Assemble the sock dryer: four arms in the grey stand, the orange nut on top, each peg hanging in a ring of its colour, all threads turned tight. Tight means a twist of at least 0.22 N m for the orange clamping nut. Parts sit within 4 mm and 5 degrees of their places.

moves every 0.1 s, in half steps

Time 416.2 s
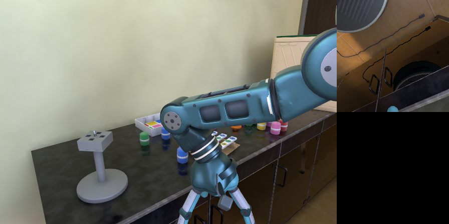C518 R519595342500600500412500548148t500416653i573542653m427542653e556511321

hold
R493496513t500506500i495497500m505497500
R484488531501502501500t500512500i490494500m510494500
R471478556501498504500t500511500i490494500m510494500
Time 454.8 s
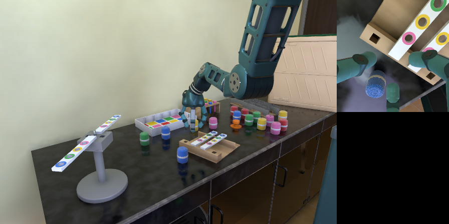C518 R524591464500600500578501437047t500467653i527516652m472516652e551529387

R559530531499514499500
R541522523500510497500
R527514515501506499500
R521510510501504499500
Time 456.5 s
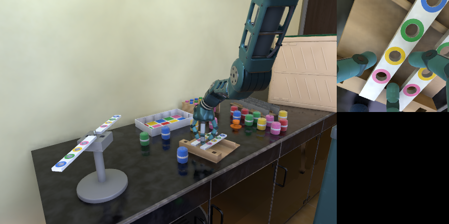C518 R535609468500600500572500431047t500467653i527516652m472516652e553526395

hold
hold
R500500500500502500500t500503500i498499500m502499500
Rt500509500i493496500m507496500
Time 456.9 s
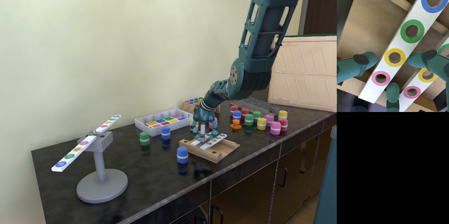C518 R535609468500600500572500430045t500469653i527515652m473515652e553526395

Rt500504500i498499500m502499500
Rt500504498i494497498m506496498
Rt500507497i491495496m509495496
Rt500509497i489494496m511494496
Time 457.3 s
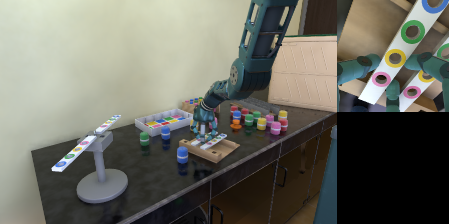C518 R535609468500600500572500430033t500473652i521512651m479512651e553526395

Ri492495497m508495497
Rt500509497
Ri495497498m505497498
Ri495496498
hold
R500496500i496496498m504496498
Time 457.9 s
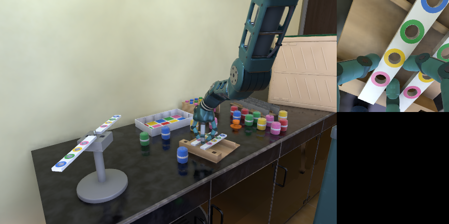C518 R535609468500600500572500430031t500473652i519511651m481511651e553526395

R500480500i496496498m504496498
R500460500i496495498m504496498
R499448499500498500500t500510496i496495498m504495498
R494444494500492500500i496495498m503495498
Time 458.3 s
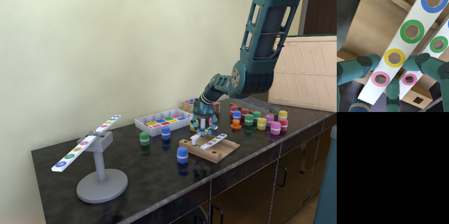C518 R534601468500600500572500431031t500473652i519511651m481511651e553527393

R476444485500470500500i496495498m503495498
R459446474500444500500t500509497i496494498m503495498
R448452467499424499500i497494498m503494498
R446458467499414499500i497494498m503494498
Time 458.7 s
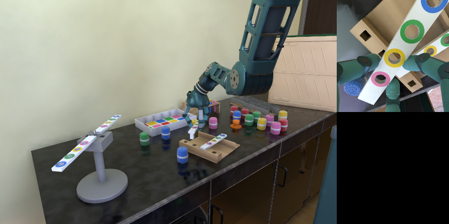C518 R526590463501600501594499467031t500473652i519511651m481511651e552528391

R449466470500410500500i497494498m503494498
R453472471499408501500t500510496i497494498m502494498
R453474471501408501500i497494498m502494498
R454472473507412501500i497494498m502494498
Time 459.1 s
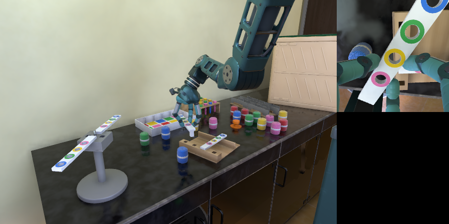C518 R516584457500600503595499532031t500473652i519511651m481511651e548525396

R456474468521416501500t500509497i497494499m502494499
R457474467535420504500i498493499m502494499
R460478467547426503500i498493498m502494499
R461478468552428503500t500510496i498493497m502494498
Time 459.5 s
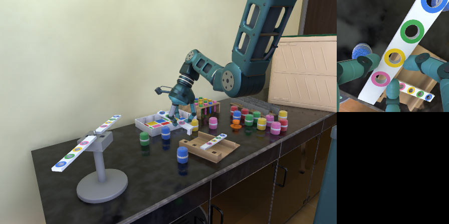C518 R507579451491595528563483576031t500473652i519511651m481511651e546528389

R464480471554430499500i498493497m502494498
R468482475554430493500i498493498m501494498
R470484479551428488500i498493499m501494499
R471484481546426484500i498493499m501494499
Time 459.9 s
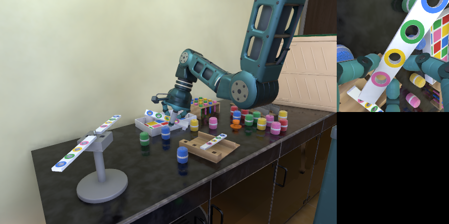C518 R499574447475581553517450585032t500473652i520511651m480511651e548531376

R474484481544426481500i498493499m501493499
R476486482543426478500i498493498m502493498
R476486482541426472500i498493498m502493499
R474486483538426470500i498493498m502493499
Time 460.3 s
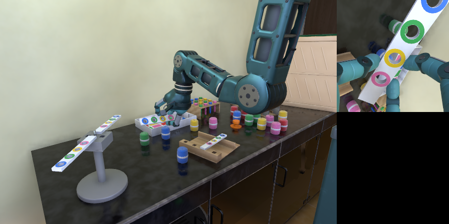C518 R494571443458570558465429561031t500473652i520511651m480511651e550532370

R473484485535426467500i498493498m501493499
R473484485533424463500i498493498m502493498
R473484485529426458500i498493498m502493498
R473484485526426456500i498493498m501493498
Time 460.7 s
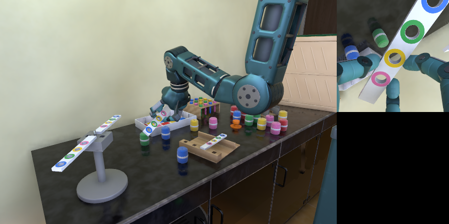C518 R488568440449572548424437514031t500473652i520511651m481511651e549532370

R471482484523428453500i498493498m501493498
R470482482520428450500i498493498m501493498
R466480481518428450500i498493498m501493498
R464478479513430449500i498493498m501493498
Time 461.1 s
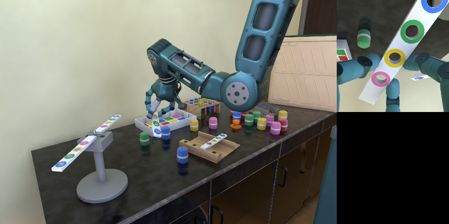C518 R481564436456584532413469463031t500473652i520511651m481511651e542531373

R459476477508430446500i498493498m501493498
R453474474503430445500i498493498m501493499
R447474471496430446500i498493498m501493499
R444474468491430449500i498493498m501493499
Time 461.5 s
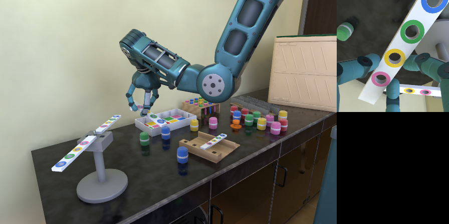C518 R472559431480597515436499423031t500473652i520511651m480511651e528527378

R447480468488438458500i498493498m502493498
R453486471488448469500i498493498m502493498
R461494477488458480500i498493498m501493498
R470498482490466487500i498493498m501493498
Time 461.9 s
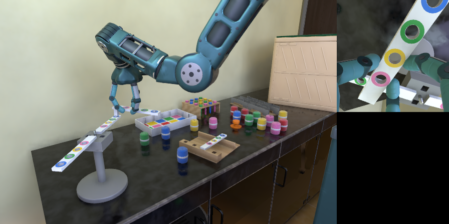C518 R463557425498600502468501405031t500473652i520511651m481511651e516520380

R479502485496474493500i498493498m501493498
R483504489499482499500i498493498m501493499
R489506492499486501500i498493498m501493499
R491506494500490500500i498493498m501493499
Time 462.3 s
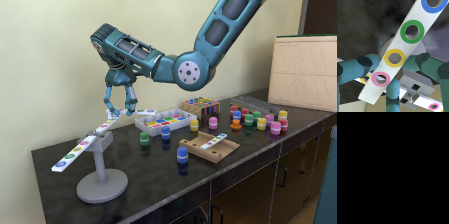C518 R459558423500600500481500402031t500473652i520511651m480511651e514519380

R494504497500494500500i498493498m501493498
Ri498493498m501493498
Ri498493498m501493498
Ri498493498m501493499
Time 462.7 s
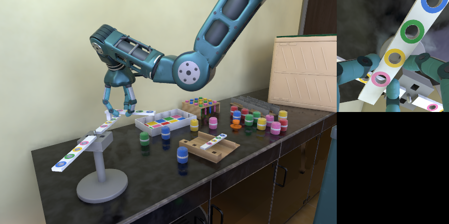C518 R459558422500600500483500401031t500473652i520511651m480511651e514519380

R501498496i498493498m501493499
R501490479i498493498m501493499
R501484456501498499500i498493498m501493498
R497486434i498493498m501493498
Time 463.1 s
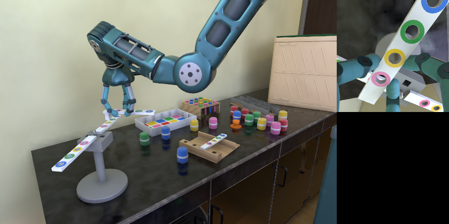C518 R459556416500600501483501401031t500473652i520511651m480511651e514520378

R499494421504500499500i498493498m501493498
R499502424506498503500i498493498m501494499
R499508438504496504500i498493498m501494499
R499518460501498501500i498493498m501494499
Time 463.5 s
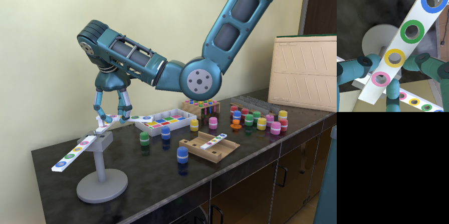C518 R458557402499600505485504401031t500473652i520511651m480511651e516523370

R500524480497500497500i498493498m501493498
R500524492497502494500i498493498m502493498
R500520497497504494500i498493498m501493498
R499516499i498493498m501494499
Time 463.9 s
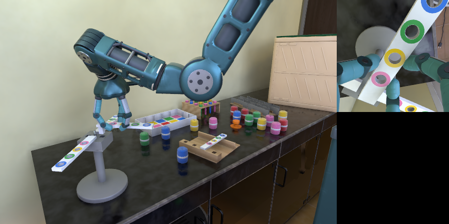C518 R458561400502600503483503401031t500473652i520511651m480511651e516523369

R499514501499502499500i498493498m501494499
R500512500i498493498m501494499
R501510501i498493498m501493498
R500512500i498493498m501493498
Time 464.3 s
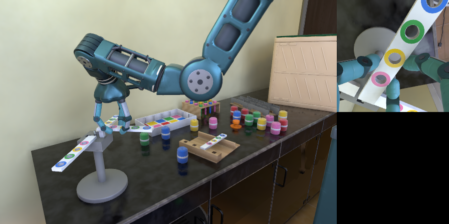C518 R458564400502600502483503402031t500473652i520511651m480511651e516523369

R500512500i498493498m501493498
Ri498493498m501494499
Ri498493498m501494499
Ri498493498m501494499
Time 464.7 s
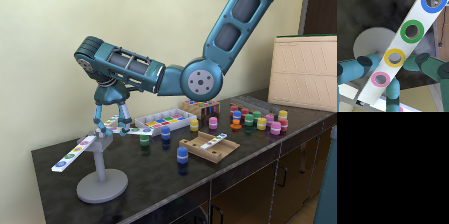C518 R458565400502600502483503402031t500473652i520511651m480511651e516523369

Ri498493498m501494499
R500500500i498493498m501494499
R500506500499500496500i498493498m501494499
R499510501497500492500i498493498m501494499
R499512501497500492500i498493498m501494499
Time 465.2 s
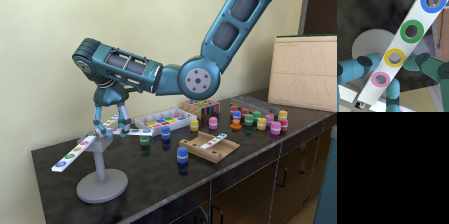C518 R457567400506600501483502402031t500473652i520511651m480511651e515522370

R500514500i498493498m501494499
R500516500i498493498m501494499
R501514499499500499500i498493498m501494499
R501508499i498493498m501494499
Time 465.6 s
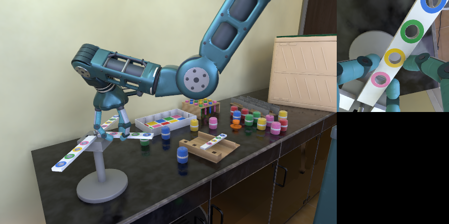C518 R457570400507600500483501402031t500473652i520511651m480511651e514522370

Ri498493498m501494499
Ri498493498m501494499
R500500500i498493498m501494499
Rt500508497i498495498m501496499
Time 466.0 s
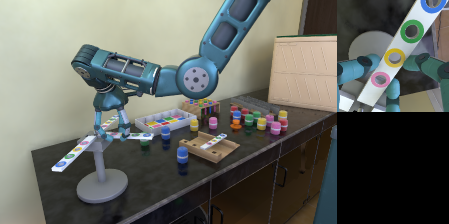C518 R457570400507600500483501402031t500473652i520511651m481511651e514522370

Rt500503499i500498500m500498500
Rt500499500i501500500m499500500
Rt500499500i501501500m499501500
Rt500499500i502501500m498501500
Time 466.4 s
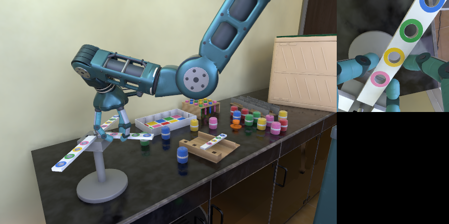C518 R457570400507600500483501402034t500471652i521512651m480512651e514522370

Rt500498500i502501500m497502500
Rt500497500i503502500m496502500
hold
Rt500499500i504503501m496502501
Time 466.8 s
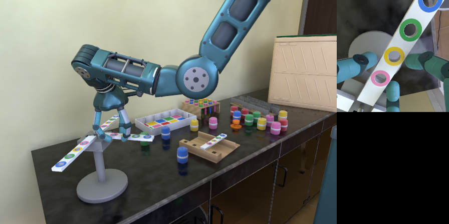C518 R457570400507600500483501402041t500468652i524514651m476514651e514521370

Ri504502501
R500496500m497502501
R500480500i502501500
R503462503501500501500t500498500i503502500m497502500
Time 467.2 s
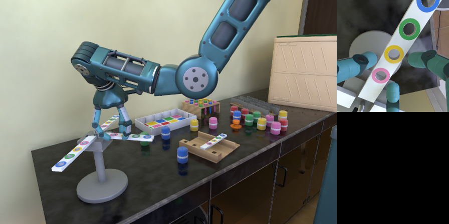C518 R457567400507600500483501402047t500468652i527516652m473516652e514521370

R517450514504502507500
R539450526506508511500m498501500
R567464548506520520500
R589482566508532527500
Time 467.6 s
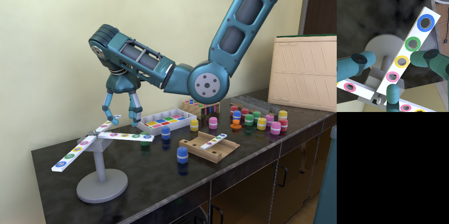C518 R467558407496600505473503404051t500466652i529517652m471517652e521525371

R602498573509542528500
R600508575505552527500
R595526572499560524500
R589544569495566523500
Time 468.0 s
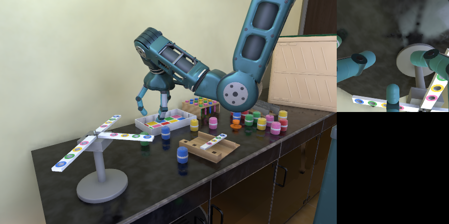C518 R488561422480597512438497422051t500466652i529517652m471517652e539531371

R586556566492570520500
R587558565489574520500
R587556565489578520500
R589556566489582520500
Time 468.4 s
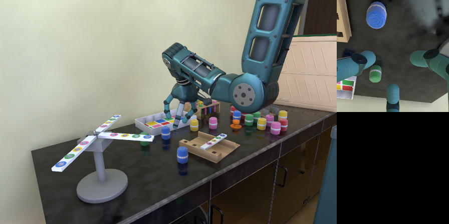C518 R506573436473595517408480466051t500466652i529517652m471517652e547532372

R586558566488582516500
R586556566487580513500
R585556568486580509500
R582554565485576505500
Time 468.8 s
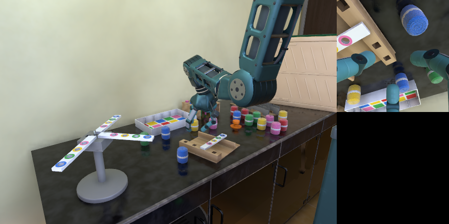C518 R525586450476594523408470525051t500466652i529517652m471517652e548531378

R573548560482564502500
R562540548482552499500
R545528537482540496500
R533520526483528495500
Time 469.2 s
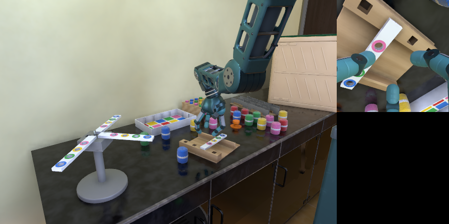C518 R537593459484597518423476559051t500466652i529517652m471517652e548526394

R523514519486518495500
R517512514490514496500
R513508513494510497500
R511506508496508499500
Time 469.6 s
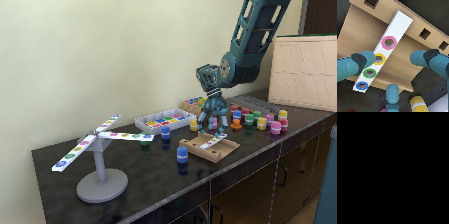C518 R541596462487598512428482568051t500466652i529517652m471517652e548522403

hold
hold
hold
R499522501
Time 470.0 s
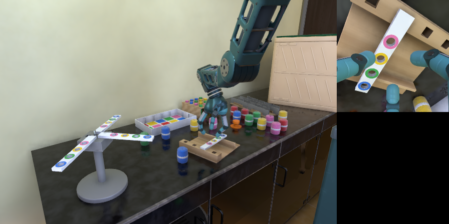C518 R541596462487598512429483569051t500466652i529517652m471517652e548521404

R499544504
R499548504
R500542503
R500534500
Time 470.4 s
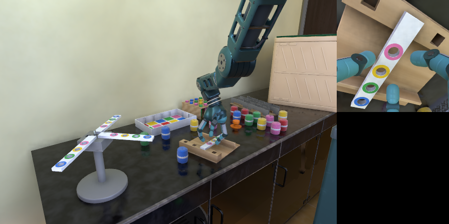C518 R541606463487599512429483569051t500466652i529517652m471517652e547518409

R500526500
hold
R500504500
hold
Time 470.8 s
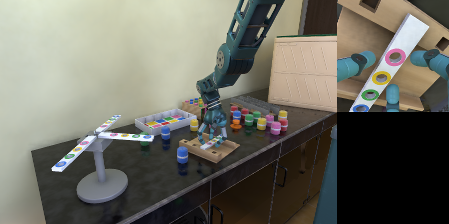C518 R541609462487598512429483569051t500466652i529517652m471517652e547517411

Rt500502500i498499500m501499500
Rt500508500i493496500m506496500
Rt500512500i490494500m509495500
Rt500510500i491495500m509495500
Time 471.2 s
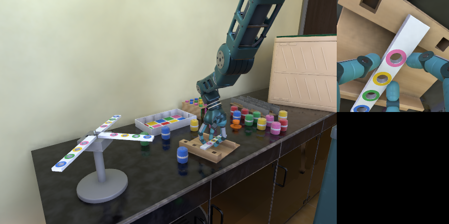C518 R541609462487598512429483569037t500474653i523514653m476514652e547517411

Rt500502499i497498499m502499499
Rt500504497i494497496m505497497
Rt500508496i491495495m509495496
hold
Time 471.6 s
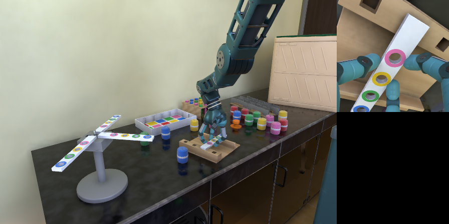C518 R541609462488599512429483569033t500473652i520512651m479512651e547517411

Rt500510497i492495497
Ri493496498
hold
R500496500
R500480500503500500500
R500462500504498501500
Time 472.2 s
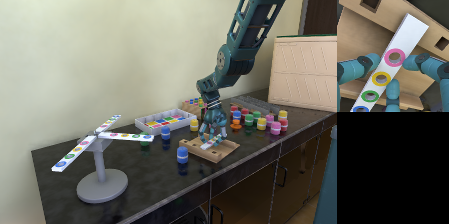C518 R541607463488598512429482568032t500473653i519511651m480512651e547518409

R499450499507496501500
R494444497511494503500i495496497m505496497
R470442488519480507500i496496497m505495497
R443438478526462508500t500510496i496496498m505495498
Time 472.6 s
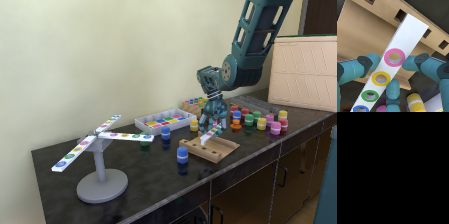C518 R539596462484597520425475562031t500473653i519511651m480511650e548525398

R419434469528448505500i496496498m504495498
R406432465528440502500i496495498m504495498
R399432464524434501500i496495498m504495498
R398434465521432498500i497495498m504495498
